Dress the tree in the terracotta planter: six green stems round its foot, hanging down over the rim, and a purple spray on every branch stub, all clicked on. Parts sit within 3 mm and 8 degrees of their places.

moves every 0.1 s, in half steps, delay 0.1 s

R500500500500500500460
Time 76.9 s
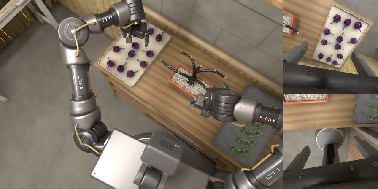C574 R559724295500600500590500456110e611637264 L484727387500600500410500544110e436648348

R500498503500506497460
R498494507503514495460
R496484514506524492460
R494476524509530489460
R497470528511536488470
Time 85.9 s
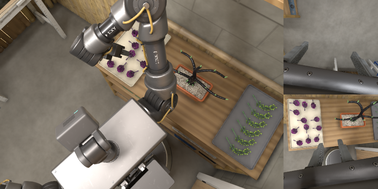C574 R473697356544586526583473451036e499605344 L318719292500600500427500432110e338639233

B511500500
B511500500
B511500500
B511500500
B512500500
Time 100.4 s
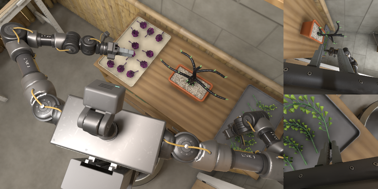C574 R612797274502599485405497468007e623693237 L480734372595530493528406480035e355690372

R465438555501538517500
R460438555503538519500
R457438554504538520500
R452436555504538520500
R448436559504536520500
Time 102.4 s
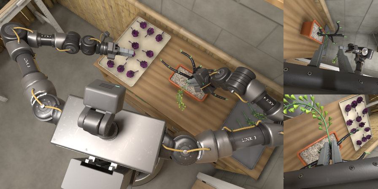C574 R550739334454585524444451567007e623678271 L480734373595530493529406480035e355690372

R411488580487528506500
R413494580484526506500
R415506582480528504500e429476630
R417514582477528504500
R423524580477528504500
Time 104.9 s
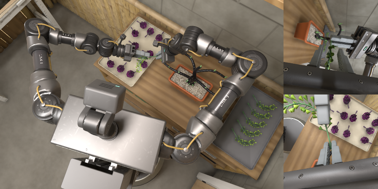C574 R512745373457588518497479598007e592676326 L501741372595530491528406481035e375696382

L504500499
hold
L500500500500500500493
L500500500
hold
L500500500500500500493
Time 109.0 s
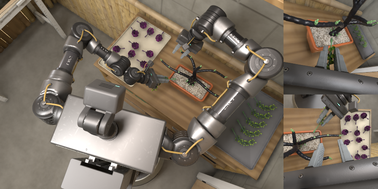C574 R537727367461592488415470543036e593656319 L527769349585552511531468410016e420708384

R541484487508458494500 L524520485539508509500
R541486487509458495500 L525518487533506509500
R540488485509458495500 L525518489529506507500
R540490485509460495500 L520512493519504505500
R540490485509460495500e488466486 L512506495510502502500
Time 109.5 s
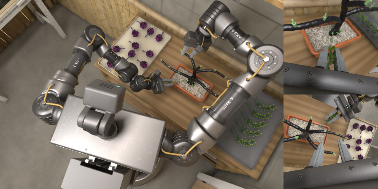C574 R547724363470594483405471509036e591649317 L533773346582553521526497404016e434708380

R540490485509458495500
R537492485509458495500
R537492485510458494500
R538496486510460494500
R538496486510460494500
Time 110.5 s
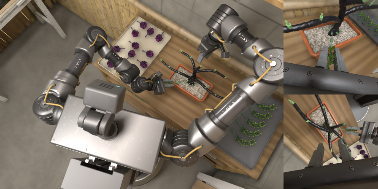C574 R565721357489598486420483443036e591638309 L534774346582553522526499403016e436709379

R532504486510460497500
R532504486510460497500
R531506487510460497500
R531508484512460495500
R530510486512460495500
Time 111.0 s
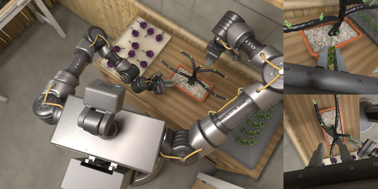C574 R573722353496600492444491418036e595637302 L534774346582553522526499403016e436709379

R527514485510462497500e518498472
R522518489509466498500e520506478
R519522492506472498500e526522484
R513520494506480498500e526530491
R507512496
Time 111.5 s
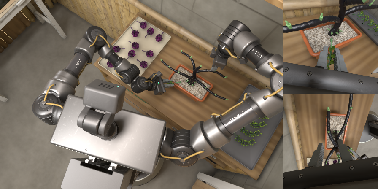C574 R578727351500600499469499405036e600638296 L534774346582553522526499403016e436709379

hold
hold
hold
hold
hold
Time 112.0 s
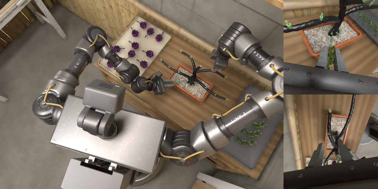C574 R579727350500600500471500404036e602641295 L534774346582553522526499403016e436709379

R500528500
R498554501498500501500 L500500500
R497568500 L508504504
R498560501 L518510506
R500550500e514544514 L524512506500498500500
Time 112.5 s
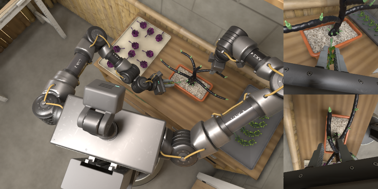C574 R579737350500600500471499404036e603645298 L535774347582553522526499403016e436709379

R502540499e513540510 L522510505
R500534497 L519506505
R499526498 L517506504
R497516500
hold
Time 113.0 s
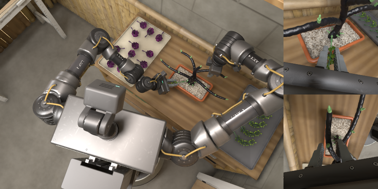C574 R579746350499600500471500404036e606653300 L540776348582553522527499404016e440711377

hold
R500498500500500500464
hold
hold
hold
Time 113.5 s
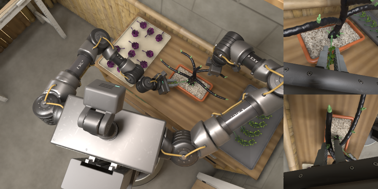C574 R579746350499600500471500404013e606653300 L540777348582553522527499404016e440711377

hold
hold
hold
R499504498
R500508500
R500510500
hold
L501500502
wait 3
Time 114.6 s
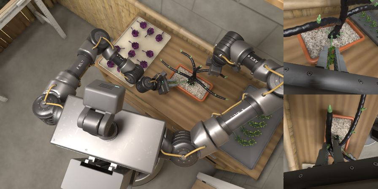C574 R579746350499600500471499404013e606654301 L540776348582553523527500404016e440711377

hold
L504502502500500503500
L508502504
L513504503
L514504504
L514506504
L512504505
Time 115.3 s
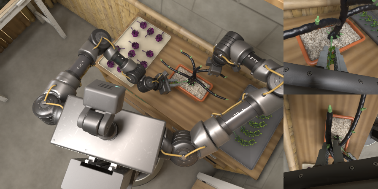C574 R579746350499600500471500404013e606654301 L541777348581554523527500404016e442711377

L511506504
L511506504
L511506504
L515508506
L519510507
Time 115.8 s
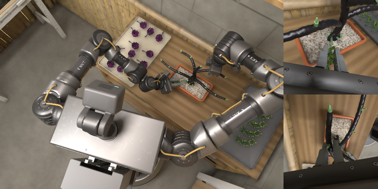C574 R579746350499600500471500404013e606654301 L543778349581554522527500404016e443711376

R503502503 L501502502500500500500
hold
hold
L503502500
R503502500
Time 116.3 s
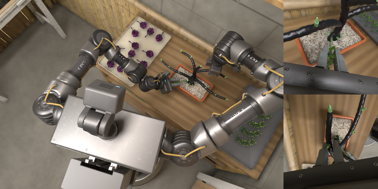C574 R579746351500600499471499404013e606654301 L543778349582554522526500404016e442711376

hold
hold
L500500500
hold
hold
L499500498
hold
hold
L497498500498500501511
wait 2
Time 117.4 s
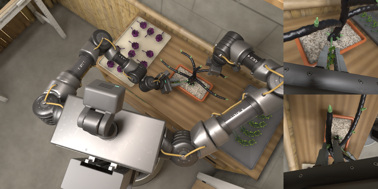C574 R579746350500600500471499404013e606654300 L543778348581554522526499403021e442711376

hold
L487492497
L463476490
L444462487496498495500
L437458487487494487500
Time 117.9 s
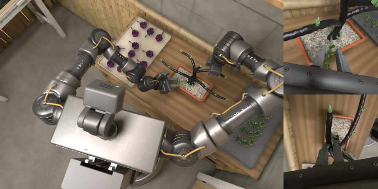C574 R579746350500600500472499404013e606654301 L540776348581554522526499404027e440710377

R503502500500506500500 L442464493477492482500
R503502500500518500500 L452472499471490478500
R503502497500530500500 L459478503469490476509
R503502497500540500500 L458482509468488474500e419550500
R502504496502544499500 L455482514468488474500
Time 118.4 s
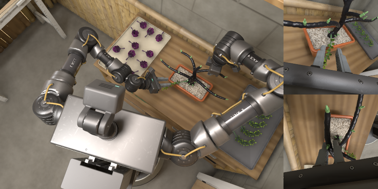C574 R579746350499600499464499407014e606654300 L527767346587546518531478407027e423715381

R502504496502546499500 L450484518468488474500
R502504496503548500500 L441488520468488474500
R500504497500548500500 L435490525469486476500
R499504496500550500500 L428490529467486476500
R499504493500550500500 L422488531467486476500e397518479
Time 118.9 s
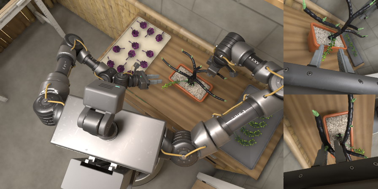C574 R579746349499600499437499422019e607655299 L514764350593532517533449420036e401725379

R498504488503550500500 L419488534468488474500e397510477
R497504484504552499500 L418490532471488475500e399506473
R493504480504552499500 L416490531471488475500e402506467
R490502479504552499500 L419490528470488473500
R489500478502552499500 L428490526470488473500
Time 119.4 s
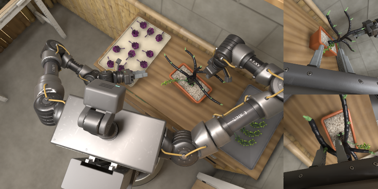C574 R579747346499600498417498445024e609656297 L497762357596520520528427438036e377728373

R489500481502552499500e505496488 L443490522471488475500
R487498482502550499500 L459492516475490479500
R487498482502552499500 L476494512479492481500
R487496482502552496500 L490498506487494487500
R486494483502552499500 L496500501492496494500
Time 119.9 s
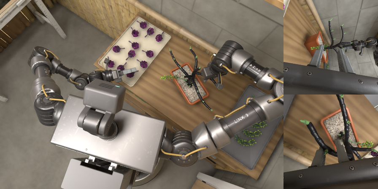C574 R575747340498600499402498479026e610657295 L482759363596505527515409461036e363730366

R486494486500550497500
R484494487500550497500
R483492489500550497500 L500500500
R483492489500550497500
R484492490500546497500
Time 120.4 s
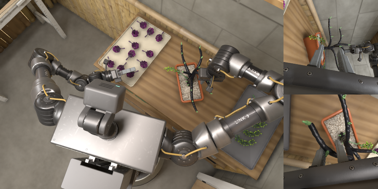C574 R571748337498600500401498513024e611658294 L482759363596503528513407465036e363731365

R485492492500538497500
R489492493499534498500e492486506
R491490495499530498500
R495490497499516498514
R499490498502492499500
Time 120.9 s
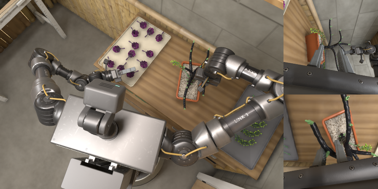C574 R567748335499600500407499538022e610657296 L482759363596503528513407465036e363731365

R502490499502474499500
R502492499500464500500
R500492500499468498500
R500482500
R500460500500494500500
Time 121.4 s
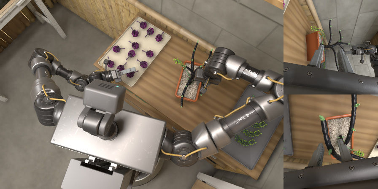C574 R567746335499600501402499520036e610656295 L482759363596503528513407465036e363731365

R499434498
R499416498e487446472
R499412498e479432468
R498430501e478440474
R498462501e486466486
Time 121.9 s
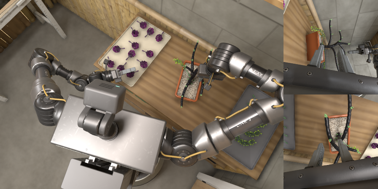C574 R567731334499600501402499517036e608646290 L482759363596503528513407465036e363731365

hold
hold
hold
R517506486504494502491
R534512469507490505500
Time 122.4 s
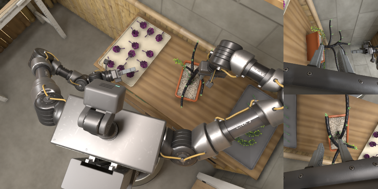C574 R567726335499600500401499517036e606642288 L482759363596503528514407465036e363731365

R555530451511486509500
R569550442512486514500
R572570443512486514500
R570582447510484512500
R565590450508482509500e534596406
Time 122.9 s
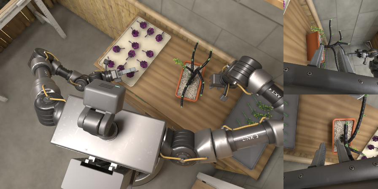C574 R579735324491599508401490507027e619657268 L482759363596503528514407465036e363731365

R562590453506480508500e520586418
R561592454502480506500e515580430
R561596454501480504500e511584439
R561596451501478502500e502574449
R561596449499478498500e501556455
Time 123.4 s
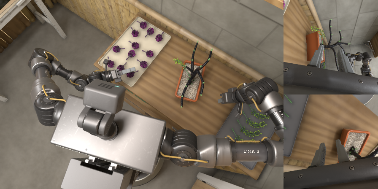C574 R595757313482598510402483490027e624679249 L482759363596503528514407465036e363731365

R562592446498478494500e499540464
R562590443496478493500e497532471
R562586437495476488500
R566582432494478484500
R563574429493480480500
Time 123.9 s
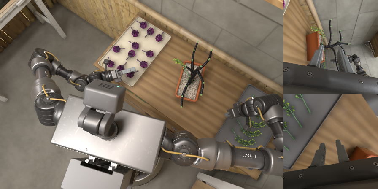C574 R610780300484599504405486473027e624689240 L482759363596503528514407465036e363732365

R559568430494484477500
R546560443493488480500
R532554457496492485500
R516534479498496491500
R506514492
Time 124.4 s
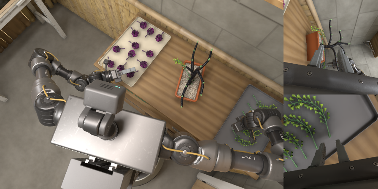C574 R622796285499600498408498461027e623692236 L482759363596503528514407465036e363732365

hold
hold
hold
hold
R498500501
hold
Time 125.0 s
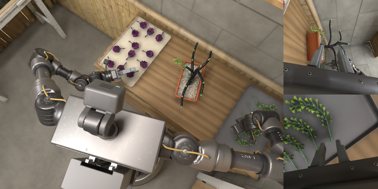C574 R623798284501600498408500461027e623693236 L482759363596503528514407465036e363732365

hold
hold
R500516500
R499532498
R499540498
R499536498
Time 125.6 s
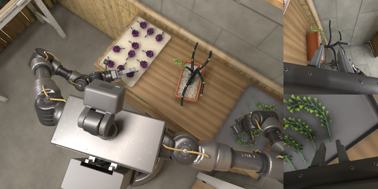C574 R623800284501600498408500461027e623693238 L482759363596503528513407465036e363732365

R500528500
R499524498e499508511
R500518500e499510506
R500516500e498510501
R500508500e500504503
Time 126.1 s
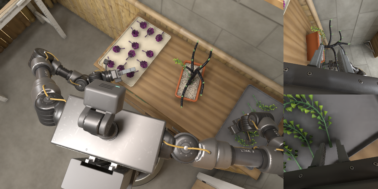C574 R622807284501600498408500461027e624694242 L482759363596503528514407465036e363732365

hold
R500500500
R500500500500500500473
hold
hold
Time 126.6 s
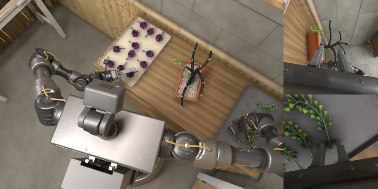C574 R623809284501600498408500461027e624694243 L482759363596503528513407465036e363731365

hold
hold
hold
R500496500
R500476500
R497452503
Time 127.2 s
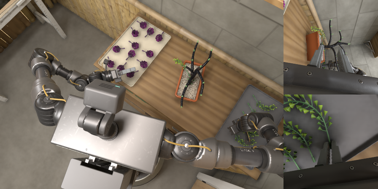C574 R623808284501600498408500461007e624694243 L482759363596503528514407465036e363731365

R483428511500506500500
R468414521499512498500
R454406533497518500500
R447404539494522499500
R442404543496524501500
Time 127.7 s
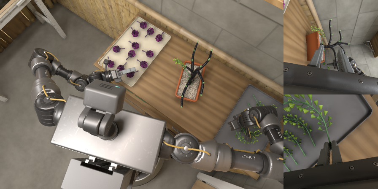C574 R616790288501600497405500468007e623692237 L482759363596503528513407465036e363731365

R441406544496526501500
R442414543494524502500
R444420542494524502500e505454569 Le501500502
R442420543493524504500e500434575
R441414544493526504500e496420573
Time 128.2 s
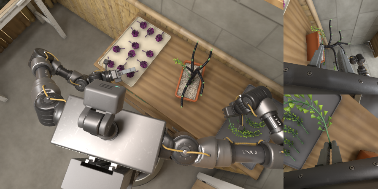C574 R603769298500600494401499488007e625687248 L482759363596503528513407465036e363731365

R435408547493530504500e490420576
R432412549494530505500e483420574
R431416552494532508500e478418568
R430416553492532509500e473422567
R427420556492534509500e472432563
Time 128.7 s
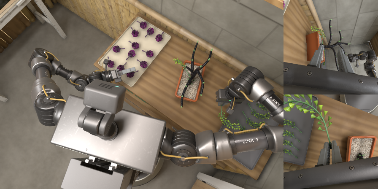C574 R588748310494599489401495513007e622667265 L482759363596503528513407465036e363731365

R424424559493536511500e467430557
R424430561495536512500e463434552
R422438565496538514500e464448551
R419452568497538515500e470466548
R417468572498540517500e480492551
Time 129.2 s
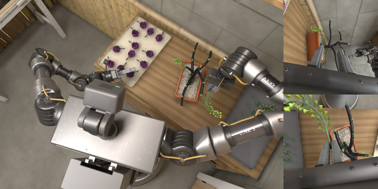C574 R569731324482598488410488542007e614651279 L482759363596503528513407465036e363732365

R415490573500538516500e487512556
R415514576504536515500e488526560
R414534577509534514500e484528563
R416550578513530510500
R421560574515526506500
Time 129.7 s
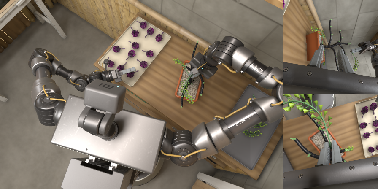C574 R549732342468595497428478566007e609652293 L482759363596503528514407465036e363732365

R423568570516524500500
R424568569517522496500
R423568570519520495500
R423568570519520492500e434530592
R422566568521522490500
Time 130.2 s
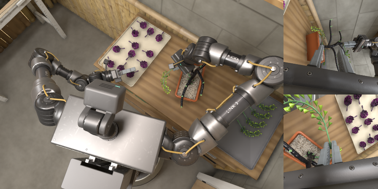C574 R530747359470594515440470574007e600661313 L482759363596503528514407465036e363731365

R425558566519524489500
R429552562518526487500
R444538552515526490500
R461526535512524495500
R481512518507518499500
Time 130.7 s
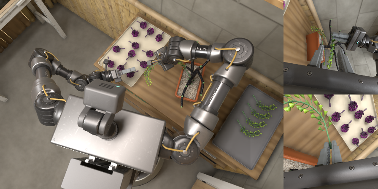C574 R514759373483593532454464581007e580667333 L481759363596503528513407465036e363731365

hold
hold
hold
hold
hold
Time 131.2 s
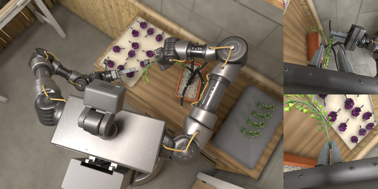C574 R512760375485593535458462583007e576668336 L482759363596503528513407465036e363731365

R500500500
R502502499
hold
hold
hold
L526502507
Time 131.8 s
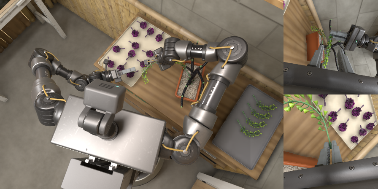C574 R512761375485593535458462583007e576668336 L482759363596503528513407465036e363731365

L553502513
L569502518502500499500
L565502519
L555504516
L546502514
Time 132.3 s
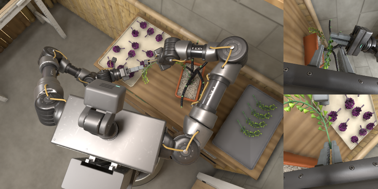C574 R513761375485593535458462583007e576668336 L494760366596502528513408464036e373734369

L537502510
L532500510e533500511
L526500507e529498510
L521500506
L513500503
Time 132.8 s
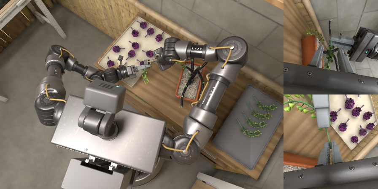C574 R513761375485593535458462583007e576668336 L502760369596502528513408464036e382735371

hold
hold
L500500500500500500493
hold
hold
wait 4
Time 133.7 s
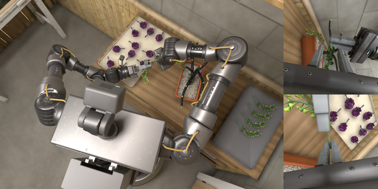C574 R512761375485593535458462583007e576668336 L503760369596502528513408464036e383735372

L500498500500500500493
hold
L500500500500500500493
hold
L499500498500500500494
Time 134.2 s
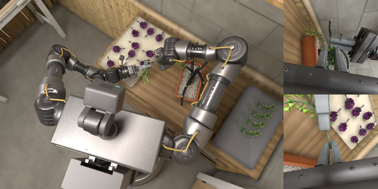C574 R512761375485593535458462583007e576668336 L503760369596503528513408464016e383735372

hold
L499498498500500500494
hold
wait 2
R502500499502500499520
hold
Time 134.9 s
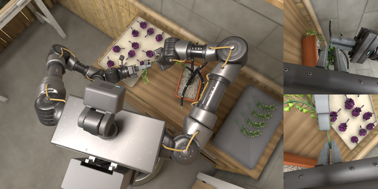C574 R512761374485593535458462583007e576668336 L503760369596503529514408464016e383735372

hold
L500500500
hold
hold
R503486495
R507464484499496498500e508464485
